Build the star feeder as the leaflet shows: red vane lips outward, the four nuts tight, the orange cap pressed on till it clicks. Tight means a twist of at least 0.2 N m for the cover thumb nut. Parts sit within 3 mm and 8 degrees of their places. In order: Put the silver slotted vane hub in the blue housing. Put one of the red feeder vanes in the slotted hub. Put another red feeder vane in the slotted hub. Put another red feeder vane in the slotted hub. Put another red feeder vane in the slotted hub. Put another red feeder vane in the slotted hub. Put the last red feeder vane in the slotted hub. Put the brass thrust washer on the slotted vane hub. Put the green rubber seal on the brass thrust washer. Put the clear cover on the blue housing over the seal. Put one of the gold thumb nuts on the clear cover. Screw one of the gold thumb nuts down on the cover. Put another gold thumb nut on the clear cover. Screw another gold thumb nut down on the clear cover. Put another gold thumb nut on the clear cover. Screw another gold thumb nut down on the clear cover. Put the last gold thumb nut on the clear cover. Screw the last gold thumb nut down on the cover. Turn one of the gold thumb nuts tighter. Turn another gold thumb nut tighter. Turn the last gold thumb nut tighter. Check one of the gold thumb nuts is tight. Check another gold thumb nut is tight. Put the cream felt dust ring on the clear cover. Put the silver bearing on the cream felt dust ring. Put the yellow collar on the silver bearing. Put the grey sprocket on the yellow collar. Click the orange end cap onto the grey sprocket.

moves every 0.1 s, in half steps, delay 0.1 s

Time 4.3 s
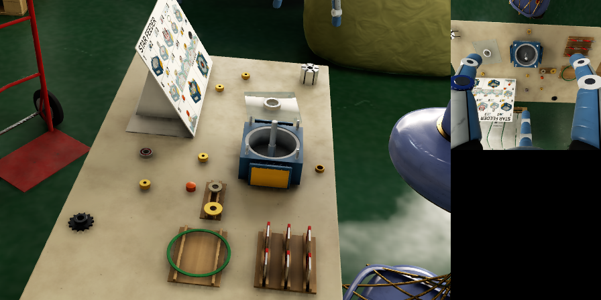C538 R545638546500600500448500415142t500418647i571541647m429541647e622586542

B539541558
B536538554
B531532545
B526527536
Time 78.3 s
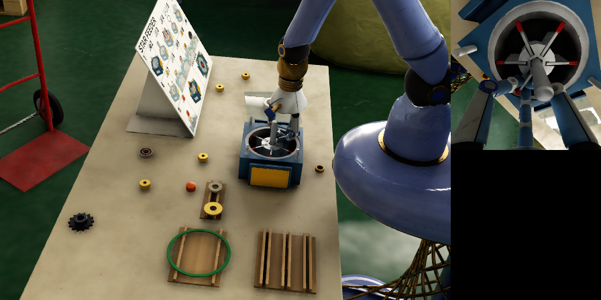C538 R547731558502600497460503592002t500488646i504504645m492505645e569597527

Rt500498499i501501499m499501499
Rt500498499i502501499m498501499
Rm500500499
Ri505502501m499501501
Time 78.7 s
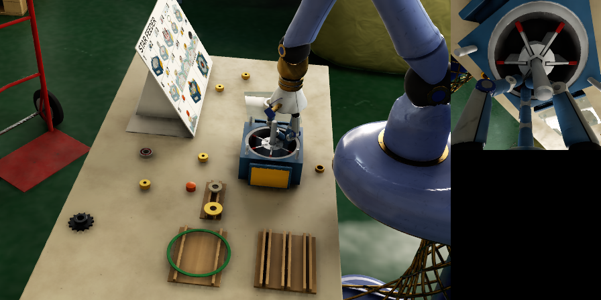C538 R547731558501600497460503592008t500484645i506505644m490506644e569597527

Rt500500501i507503502m498501502
R499498502t500499501i507503502m497502502
R499496502i508503502
R500490500i508503502
R501486498i507502502
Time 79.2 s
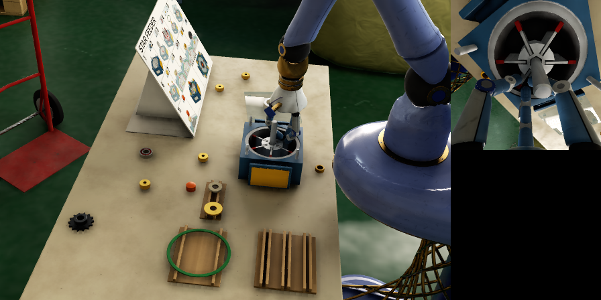C538 R547730558501600497460503592013t500484646i510507645m487507646e570597527

R501480498i502501501
R500478500i499500500
R500486500m499501501
Ri499499500
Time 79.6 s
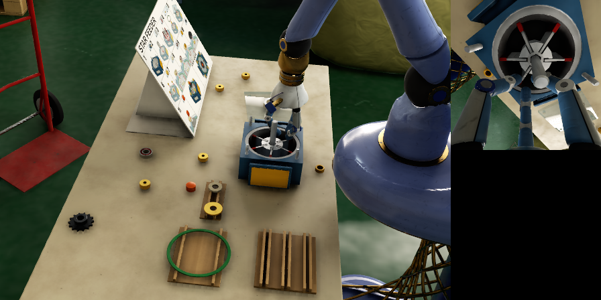C538 R547727558501600497460503592017t500483646i516509647m487508646e573595525

hold
hold
R500472500502500501500
R500446500504500501500
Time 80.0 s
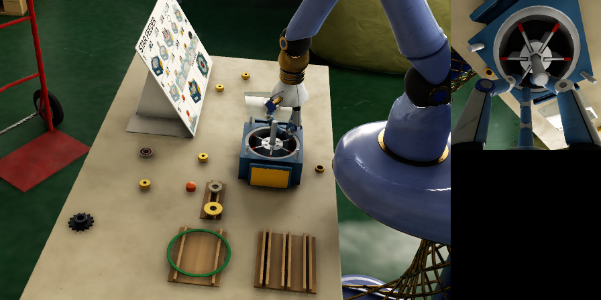C538 R547726558501600497460503592017t500483646i515508647m486509647e573594525

R501440498
R500448500503500500500
R499468502
hold
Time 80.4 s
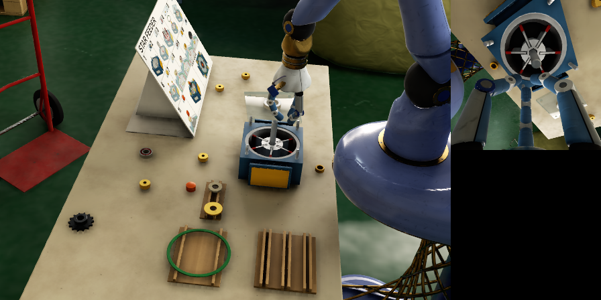C538 R547714558500600500460500592017t500483646i515508647m486509647e584589522

hold
hold
Rt500499501m499500500
Rt500490504i508505503m491505503
Rt500470507i526515506m473515506
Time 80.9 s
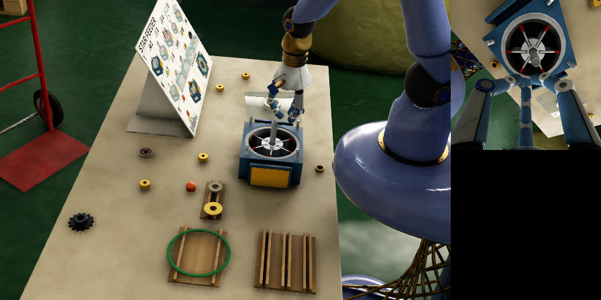C538 R547714558500600500460501592022t500481648i516509648m484510647e585588522

Rt500453504i544526503m456525503
Rt500448497i546527497m454527497
Rt500464494i533519494m468519494
Rt500482494
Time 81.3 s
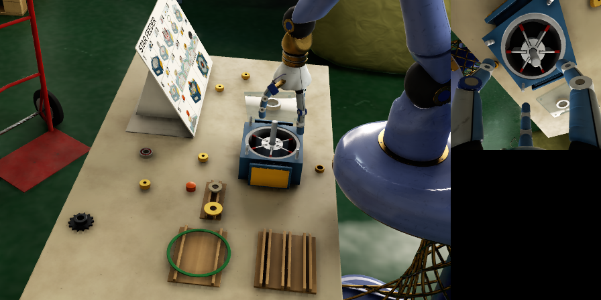C538 R547714558500600500460501592135t500424649i565538650m435538649e585588522

hold
hold
R494492492502498501500t500505500i498499499m501499499
R488486484502496501500t500513500i493496499m506496499
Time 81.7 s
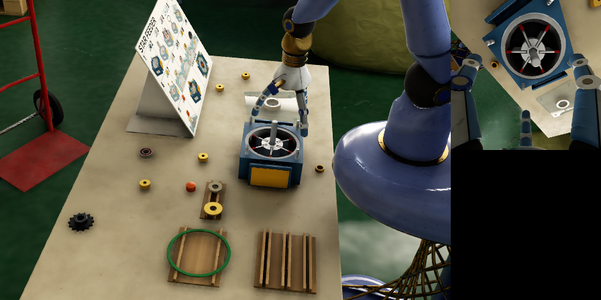C538 R547714558500600500460500592142t500418647i571541647m430541647e585588522

R478484473500494500500t500513500i491494499m509494499
R470484464500492500500t500509500i491495500m510494500
R461486453500490500500t500506500i490494500m510494500
R455490445500486500500t500504500i490494500m511494500
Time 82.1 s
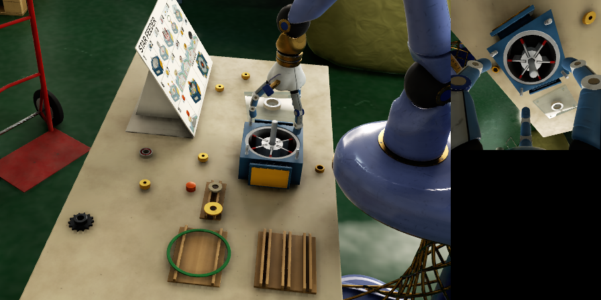C538 R542710551500600500455500589120t500433647i560534647m441534647e587588520

R450494441498484499500t500504500i490495500m510494500
R449498440498484499500t500505500i490494500m510494500
R450506438499482502500t500507500i490494500m511494500e472514468
R449514437499482502500t500508500i490494500m510494500e469518465
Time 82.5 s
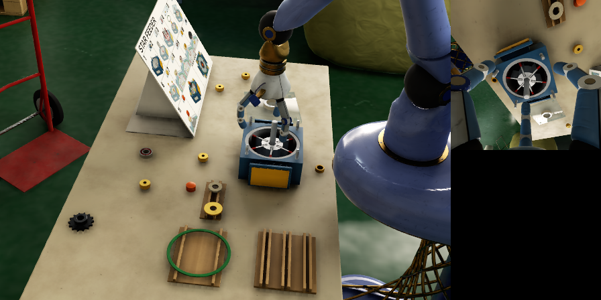C538 R531709539501600500446500584097t500439647i547527647m453527647e584589515

R449522440499480502500t500508499i490494496m510494495
R451528444499480502500t500508500i490494492m510494491
R453534444499480502500t500508500i490494488m510494488
R455538445499482502500t500510497i495498494m504498494
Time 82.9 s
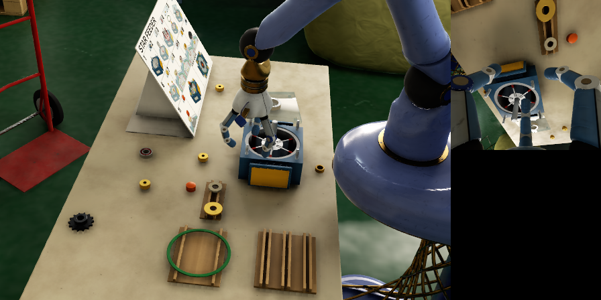C538 R521714527501600500434500575069t500449647i534519641m467519640e577594508

R455544448499482502500t500512493i496498495m503499496
R458546451499482502500t500512489
R460550452499482502500t500506494
R461550453499484502500t500503495
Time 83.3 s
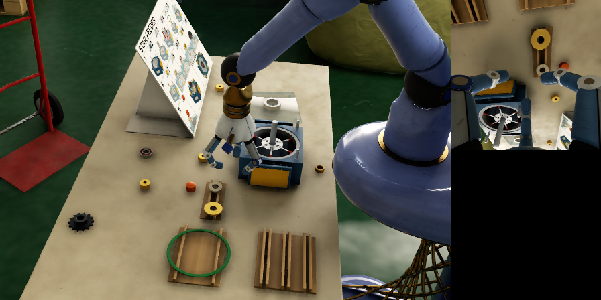C538 R511724516501600500425501566052t500464638i528517634m471517634e567601502

R464550459499486502500t500502498
R466548463499488502500t500502501i496498498m504497498
R474544469500490503500t500499502i501500500m500500499
R481538476500492503500t500501499i500500499m500499500
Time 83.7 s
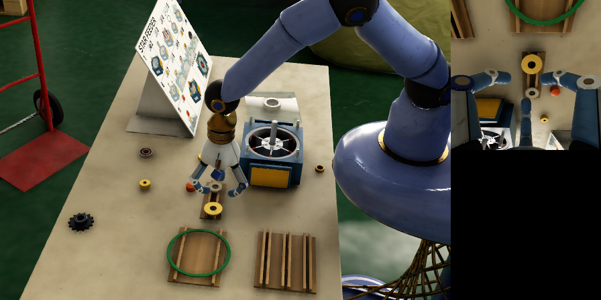C538 R504735507501600500419501558047t500466636i527516633m473516633e559611498

R488530484t500501497i502501501m498501501
R491522492
R495512496
hold
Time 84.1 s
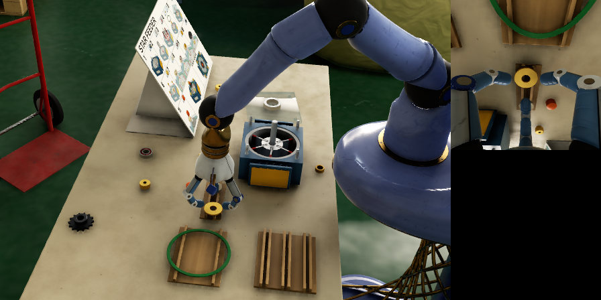C538 R501741504500600500417500556049t500467634i528516634m472516634e555616496

hold
hold
R502512501
R500524503
R500530503
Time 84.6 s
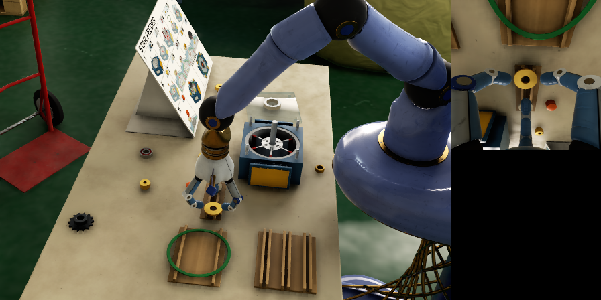C538 R501741504500600500417500556049t500467634i528516634m472516634e554617496

R500526500
R502516501
hold
hold
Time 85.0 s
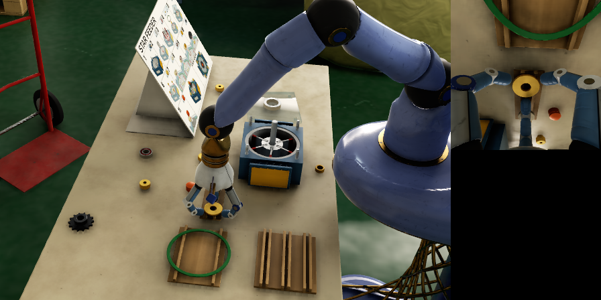C538 R501747504500600500417500556049t500467634i528516634m472516633e552620496

Rt500503499i498499499m502499500
Rt500508499i493496499m507496500
Rt500511499i490494499m509495500
Rt500500499i498499498m503498499
Rt500503497i495497496m506497497
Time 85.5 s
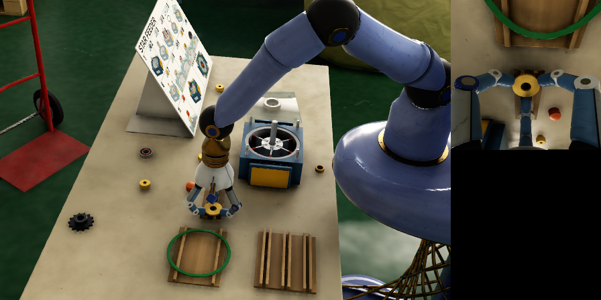C538 R501747504500600501417500556037t500474633i524514634m477513633e552620496

hold
Rt500504499i495497498
Rt500504499m505497499
Rt500505499i494496498
Rt500505498i494495497m506496497
Ri493495497
R500498500
R506480508
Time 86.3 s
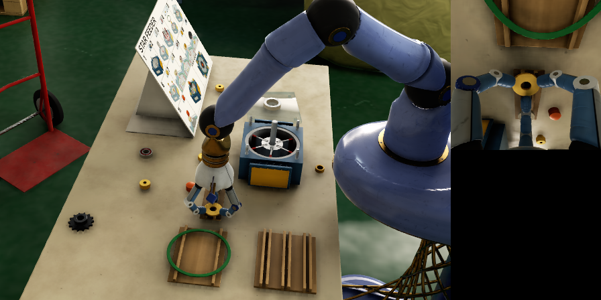C538 R502746504500600500417500556036t500473633i523514633m479513632e552620496

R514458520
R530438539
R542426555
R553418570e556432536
